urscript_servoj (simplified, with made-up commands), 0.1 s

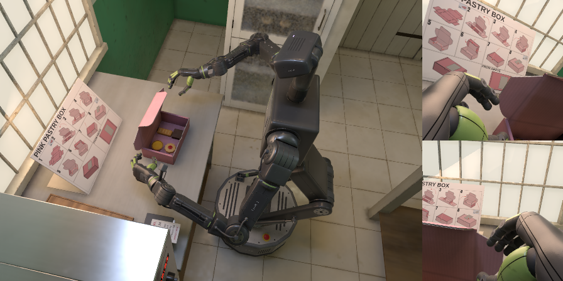R joints 51 61 -60 128 15 -47 99, 516 -142 1003, 44 56 -70, 89 -18 42, 39, tips 15 20 124, 21 74 125, 4 74 125, -12 75 122, -27 76 109. L joints 19 41 -12 96 87 -42 27, 552 202 938, 15 -89 -43, -99 -12 -9, 40, tips 15 -20 124, 24 -74 125, 7 -75 125, -10 -40 66, -22 -39 59. Torso joints 402. Base. Camera 205 826 2075, 7 -56 -83, -98 -20 4
right: servoj([0.8944, 1.0648, -1.0553, 2.2257, 0.2609, -0.8132, 1.7308])
right: rq_move(151)
right: set_thumb([0.015, 0.020, 0.124])
right: set_index([0.021, 0.074, 0.125])
right: set_middle([0.004, 0.074, 0.125])
right: set_ring([-0.012, 0.075, 0.122])
right: set_little([-0.027, 0.076, 0.109])
left: servoj([0.3346, 0.7164, -0.2180, 1.6761, 1.5111, -0.7347, 0.4729])
left: rq_move(149)
left: set_thumb([0.015, -0.020, 0.124])
left: set_index([0.024, -0.074, 0.125])
left: set_middle([0.007, -0.075, 0.125])
left: set_ring([-0.010, -0.040, 0.066])
left: set_little([-0.022, -0.039, 0.059])
set_torso([0.402])
set_base([0.000, 0.000, 0.0000])

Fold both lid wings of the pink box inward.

right: servoj([0.9423, 1.1014, -1.0723, 2.0866, 0.5052, -0.6428, 1.6747])
right: set_ring([-0.012, 0.074, 0.122])
right: set_little([-0.027, 0.077, 0.109])
left: servoj([0.4326, 0.7284, -0.2667, 1.6439, 1.4460, -0.7875, 0.5689])
left: set_thumb([0.015, -0.019, 0.124])
left: set_ring([-0.010, -0.040, 0.067])
left: set_little([-0.021, -0.039, 0.060])
set_base([0.000, 0.000, 0.0002])
